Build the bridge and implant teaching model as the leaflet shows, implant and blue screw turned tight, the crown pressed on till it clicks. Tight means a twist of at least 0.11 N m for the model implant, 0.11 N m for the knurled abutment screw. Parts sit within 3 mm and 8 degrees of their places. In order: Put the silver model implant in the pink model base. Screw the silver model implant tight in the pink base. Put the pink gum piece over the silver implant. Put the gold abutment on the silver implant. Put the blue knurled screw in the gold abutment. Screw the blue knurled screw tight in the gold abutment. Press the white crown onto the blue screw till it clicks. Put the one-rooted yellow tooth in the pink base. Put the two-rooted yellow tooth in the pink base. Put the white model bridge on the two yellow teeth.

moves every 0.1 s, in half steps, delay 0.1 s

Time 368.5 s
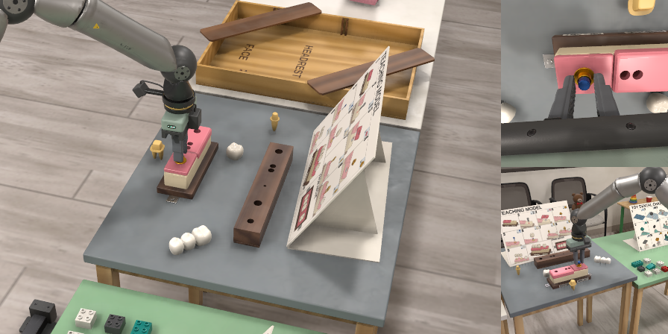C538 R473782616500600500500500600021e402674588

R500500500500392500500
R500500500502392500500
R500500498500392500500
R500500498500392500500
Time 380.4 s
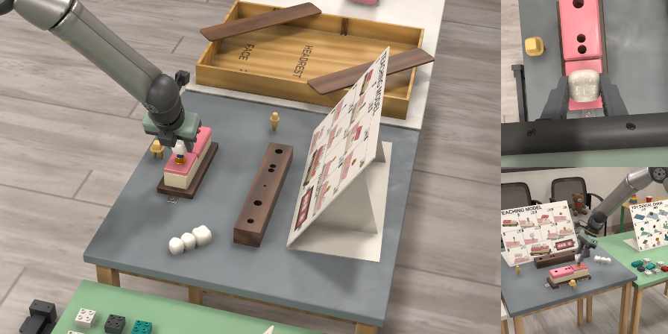C538 R473776617513588545597499474033e398666581

R498514502
R500516502502500500500
R502516500
R500514498
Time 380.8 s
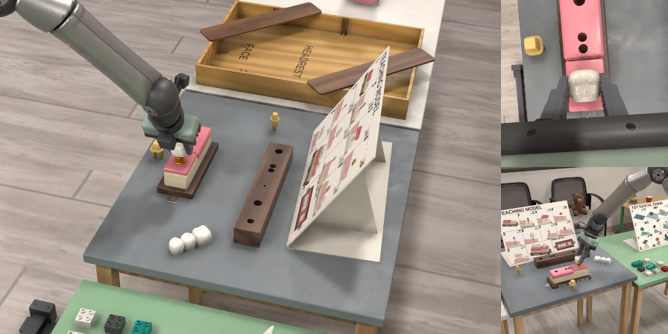C538 R473779617513588546597500474033e399667581

R500512500
R500508500
hold
hold
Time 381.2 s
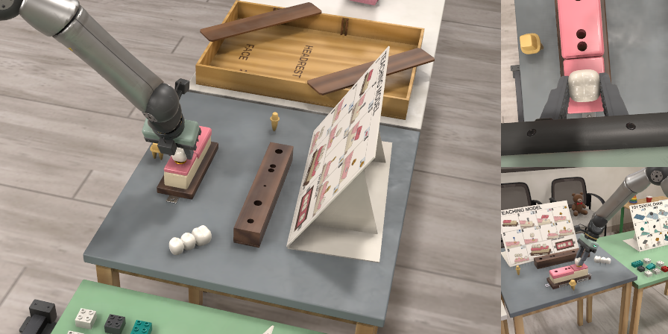C538 R473781617513588546597500474033e400668581

R500506500
R500514500
R500516500
R500512500
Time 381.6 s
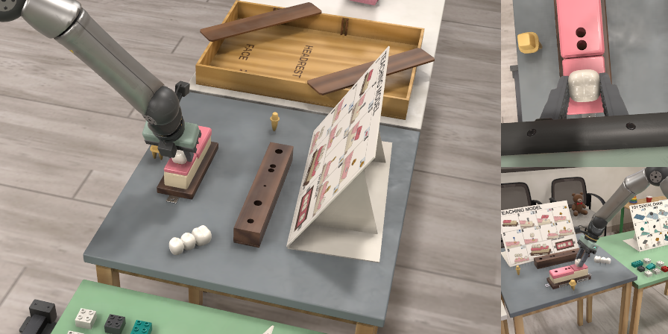C538 R473783617513588546597500474033e401669581

R500512500
hold
R500506500
R500502500
R500500500
R500496500
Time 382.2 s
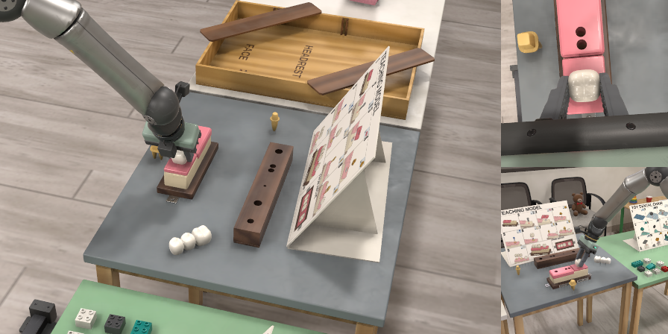C538 R473783617513588546597500474033e401669581

hold
hold
R500496500500500500513
hold
hold
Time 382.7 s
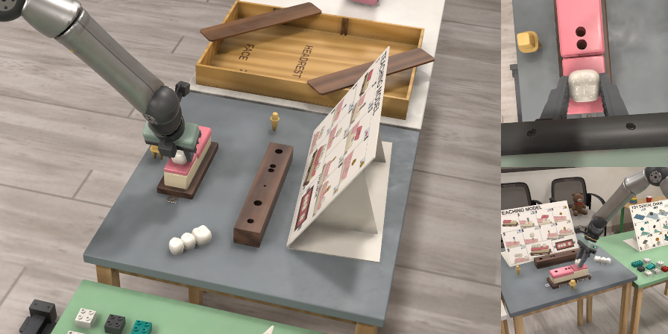C538 R473782617513588545597499474046e401668581

hold
R500488500
R500466500
R508442508502502500500
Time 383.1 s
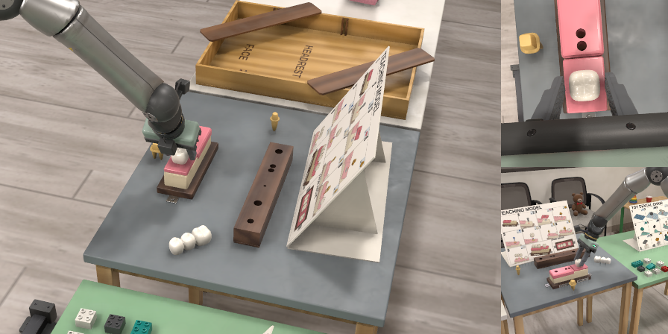C538 R473779617512588546597500474046e399667581

R523426523506506498500
R540440540510510497486
R557472557512516497500
R569502570514520497500
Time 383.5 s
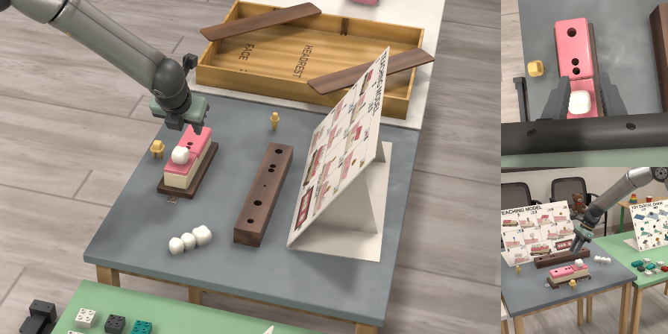C538 R481767625518585550594500467032e398666582

R570516572516520493500
R571520570516520491500
R573522570516520491500
R570524572516520491500
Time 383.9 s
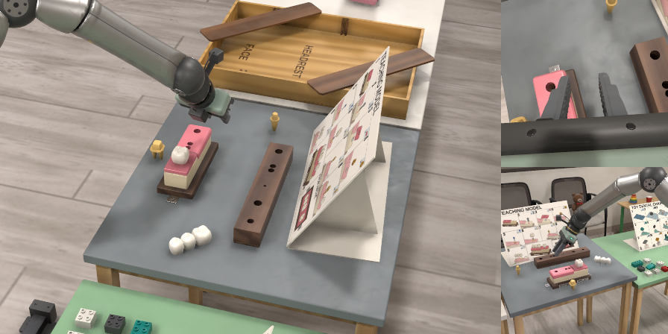C538 R497771641530577556588500453032e406678588

R571524570516520491500
R571524570514520491500
R573524570515522489500
R573524570515522489500
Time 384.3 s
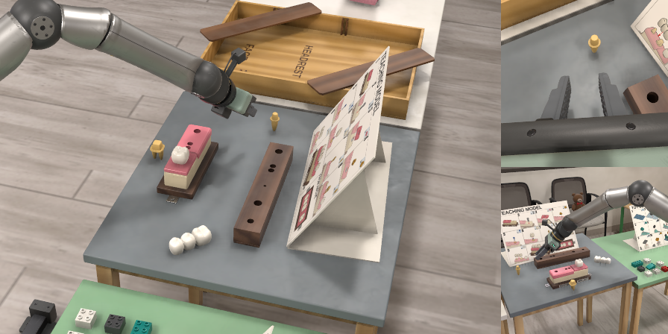C538 R512776656543569559580500441032e413693594

R573524568515520489500
R563528561511518489500
R548532546508514490500
R529528529506508492500
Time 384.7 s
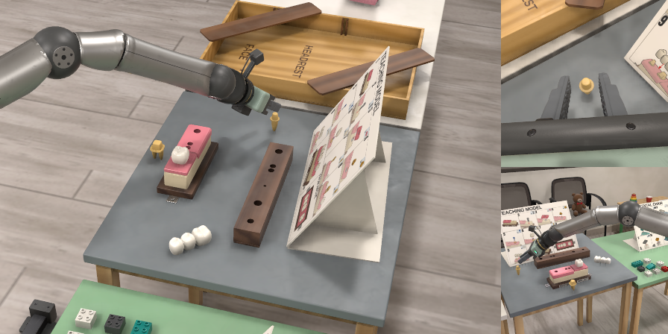C538 R525782670555561558572500431032e417713600

R514518509
R504506502
hold
hold
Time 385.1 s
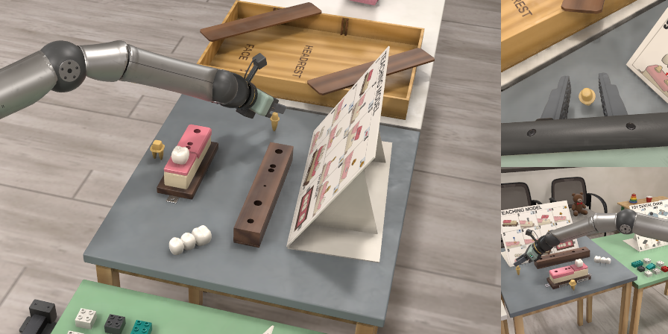C538 R527784671557559558571500430032e418717600

hold
R500514498
R502526498
R502530500
R500524502
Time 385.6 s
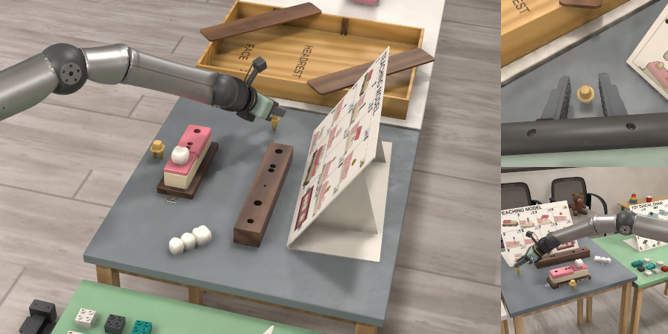C538 R528788670557559558571500430032e419720600

R498512502
hold
hold
R500500500500500500467
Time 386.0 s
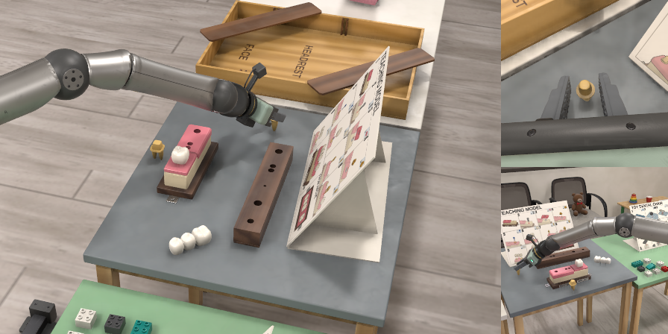C538 R527790671557559558571500430032e419721600

hold
hold
hold
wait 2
R492480496500506500500
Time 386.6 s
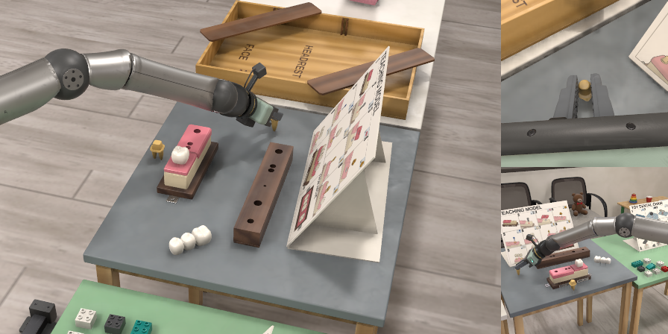C538 R527790671557559558571500430014e419721600

R483460489500510500500
R473456485500514500500
R469472480500516500500
R463476480500516500500e478432495
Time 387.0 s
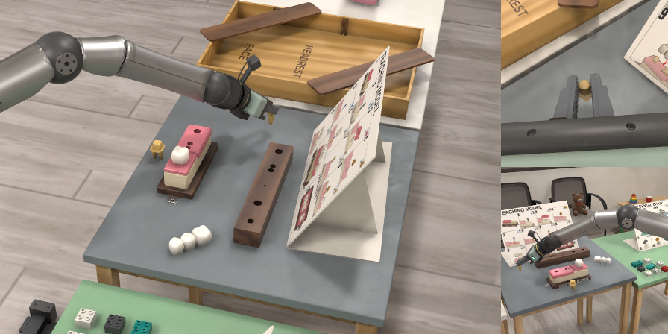C538 R523783668562558553565500424014e416706599

R457478478498518502500e451440528
R449480475498524502500e419450564
R446476469498528500500
R440472463498532500500
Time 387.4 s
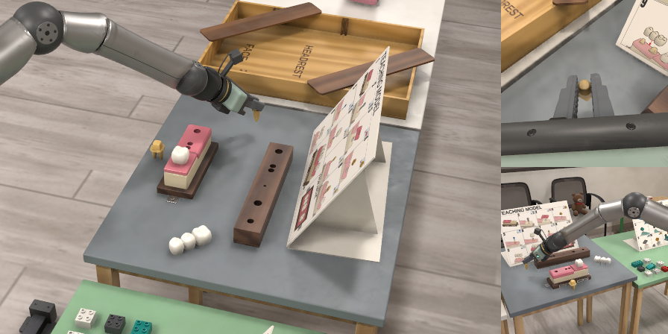C538 R513778663569559543552500415014e400694609

R434472461500534500500
R432472460500536498500
R432474458498538498500
R430478460498538500500
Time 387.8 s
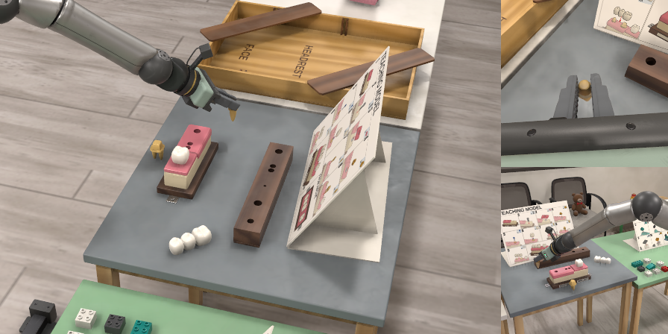C538 R499773654577559524529500404014e377689621

R430482460500536500500
R440494465500532498500e431494519
R453510474500526498500e453504516
R473514485500516500500e475508511
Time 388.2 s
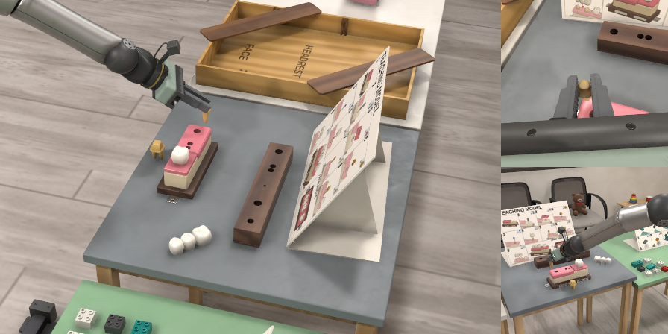C538 R484770646581559504505500400014e362687626

R490512495e492510508
Re500504502
hold
hold
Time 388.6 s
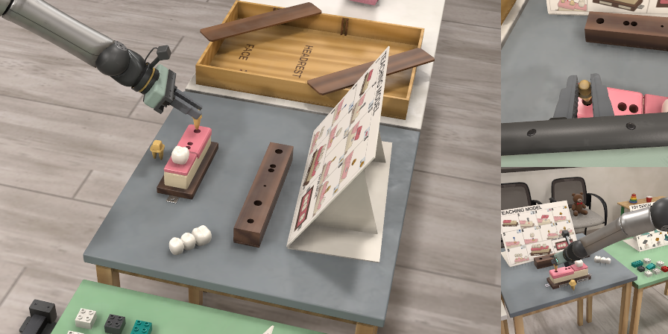C538 R482772645581559500500500400014e361688626

R500500500
hold
R500508500
R500518498502500498500
R500524500
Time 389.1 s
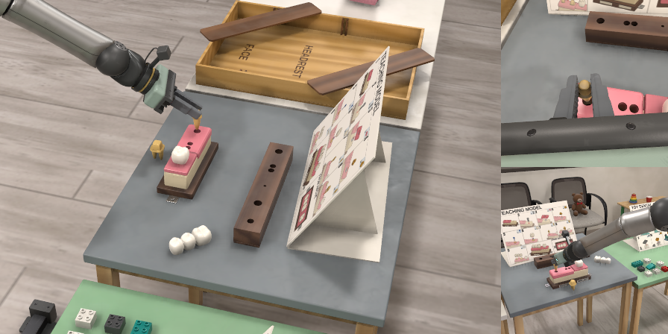C538 R482774645581559500500501400014e360691628

R498526500
R500524500
R500524500
R500520500
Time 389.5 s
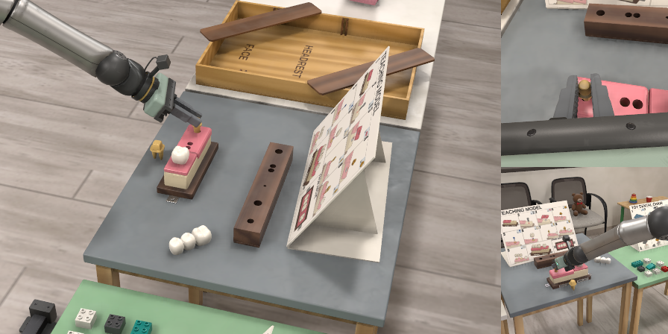C538 R482779645581558501500501400014e360696631

R500514500
R500510500
R500508500
R500506500
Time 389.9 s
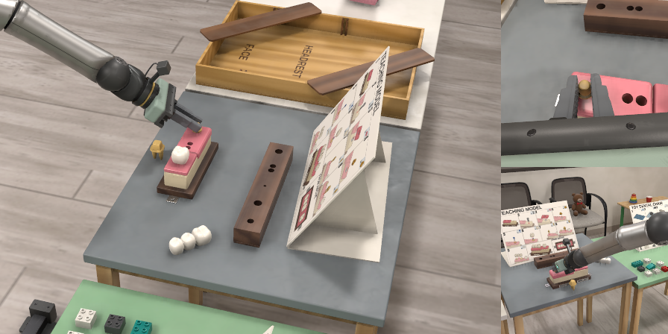C538 R482782644581558501500501400014e360699632

hold
hold
R500502500500500502513
hold
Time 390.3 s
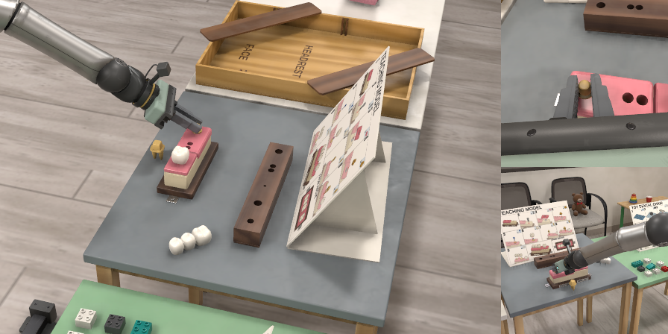C538 R482782644581558501500501400015e360698632

hold
hold
R496496500
R488482497500502502500
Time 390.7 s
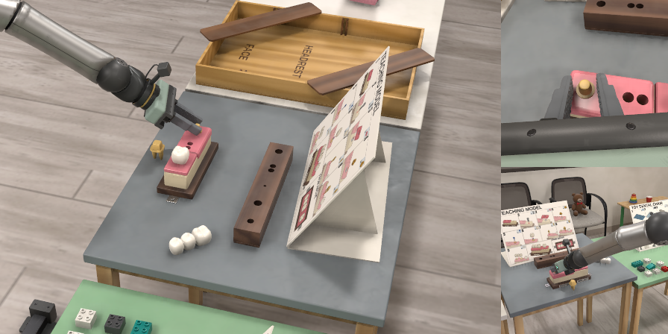C538 R482782644581559501500501400027e360698631

R472474491500508506512e501442472
R449478483499516512500e502424460
R427490478499520516500e498424456
R419504478501522518500e496436460
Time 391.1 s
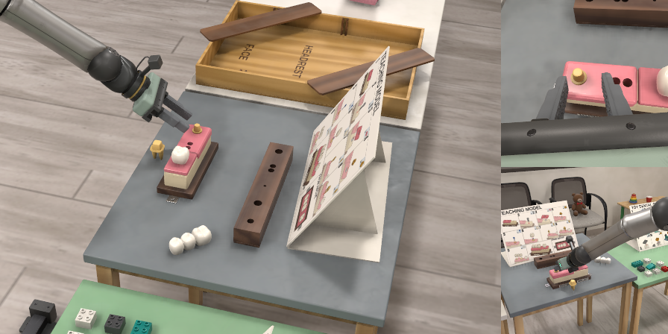C538 R471778641576565493490501400039e359684624

R427518478501522518500
R449532483499516514500
R472534491500508508500e510500499
R488526497e510506503
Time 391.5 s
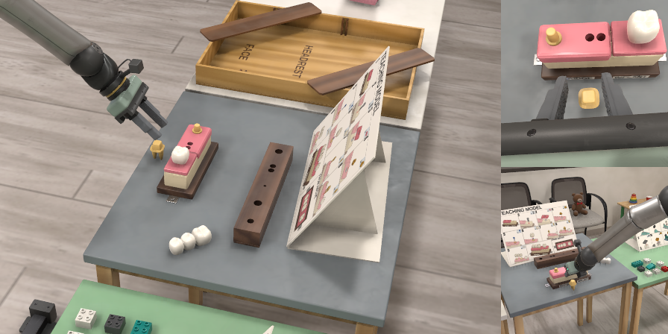C538 R460784638568572485479500402039e360679621

R496512500
R500504500
hold
R500500500
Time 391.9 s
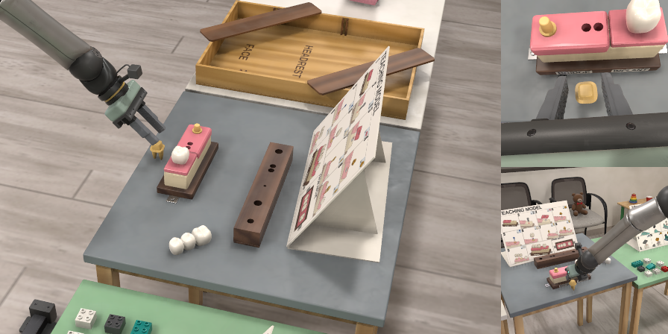C538 R459785638568572485478500402039e360680621

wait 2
R500514500
R500526500
R500528500
R500524500
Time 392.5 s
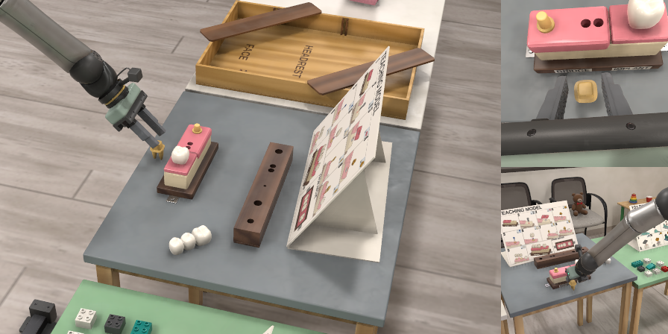C538 R459789638568572485478500402039e360683623

R500514500
hold
hold
R500500500500500500461
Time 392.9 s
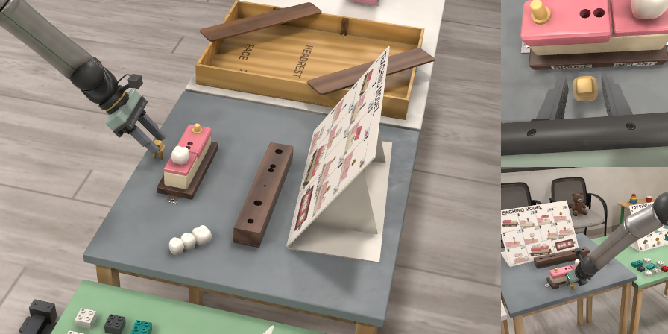C538 R459791638568572485479500402039e360684624

hold
hold
hold
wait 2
R500476500
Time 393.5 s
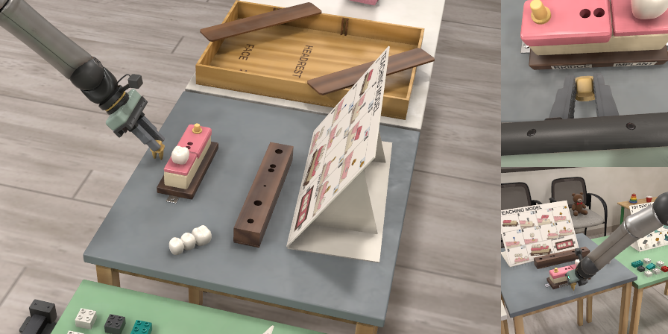C538 R459791638568572485478500402020e360684624

R502448500500496500500
R508424496500480500500
R516416493500462500500
R526428491500442500500
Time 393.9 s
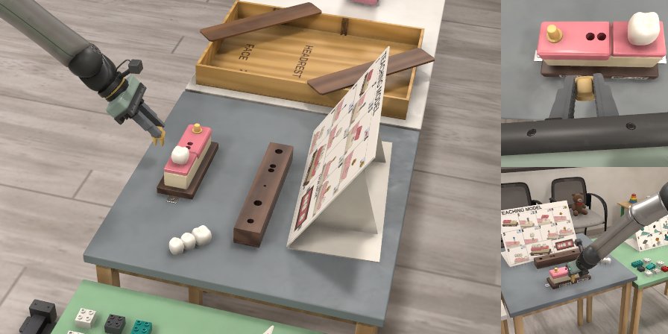C538 R461776637569572495494500400020e359672615

R533452490500428500500
R531476490500420500500e502508506
R529490489500418500500e534518508
R533496490502420500500e570520498
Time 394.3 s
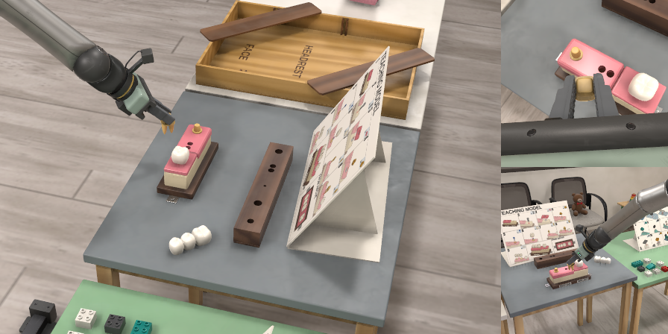C538 R468770635560572534549499413020e362671613

R535502488502420500500
R533506490500420500500
R531510490500424500500
R526514491502438500500
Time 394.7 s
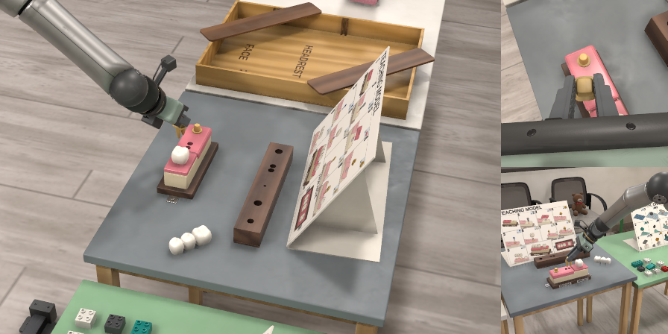C538 R474770633531572561590499455020e383676609

R518518493502456502500
R510514497500478500500
R504508500500494500500
hold
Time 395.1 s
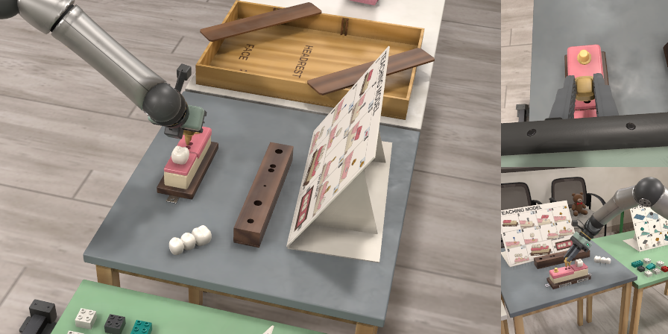C538 R477773632518572567597500475020e392681607

R502502500
hold
hold
R500510498500500498500e502512508
R500520498
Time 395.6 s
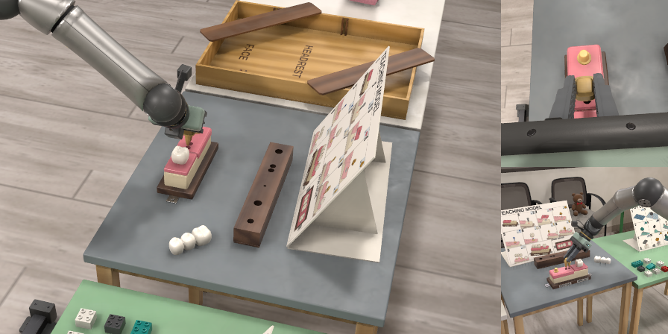C538 R477773632518572567597500475020e392682607

R500526500
R500524500
R500524500
R500522500
